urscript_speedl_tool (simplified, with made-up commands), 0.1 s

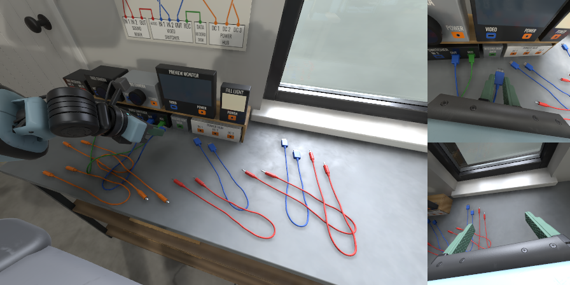R 432 169 155, 10 71 70, 99 1 -15, 110. L -166 332 373, 41 71 58, 82 0 -58, 19. Base. Head 17 46. Camera 433, 0 72 70, 100 0 0

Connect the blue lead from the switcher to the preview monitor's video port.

right: speedl(in_tool([0.000, 0.000, 0.000, 0.00, 0.00, 0.00]), a=5)
right: rq_move(0)
left: speedl(in_tool([0.107, -0.028, 0.043, 0.56, -0.01, -0.58]), a=5)
left: rq_move(255)
set_base([0.000, 0.000, 0.00])
set_head([0.00, 0.00])
